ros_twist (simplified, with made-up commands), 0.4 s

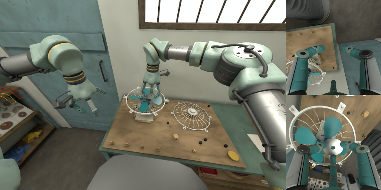R 542 23 240, -1 -1 -100, -100 5 1, 42, tips 0 -28 146, 26 15 147, -25 14 147. L 363 278 270, 0 0 -100, -38 92 0, 102, tips 0 34 146, 29 -17 146, -95 -55 130. Base. Camera 111 13 593, 76 10 -64, 13 -99 0

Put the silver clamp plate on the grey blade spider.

right_twist: {linear: {x: 0.034, y: 0.044, z: -0.038}, angular: {x: 0.00, y: 0.00, z: 0.00}}
right_gripper: {position: 0.027}
right_thumb: {thumb_x: 0.000, thumb_y: 0.000, thumb_z: 0.000}
right_index: {index_x: 0.000, index_y: 0.000, index_z: 0.000}
right_middle: {middle_x: 0.000, middle_y: 0.000, middle_z: 0.000}
left_twist: {linear: {x: 0.000, y: 0.000, z: 0.000}, angular: {x: 0.00, y: 0.00, z: 0.00}}
left_gripper: {position: 0.102}
left_thumb: {thumb_x: 0.000, thumb_y: 0.000, thumb_z: 0.000}
left_index: {index_x: 0.000, index_y: 0.000, index_z: 0.000}
left_middle: {middle_x: 0.000, middle_y: 0.000, middle_z: 0.000}
cmd_vel: {linear: {x: 0.000, y: 0.000}, angular: {z: 0.000}}
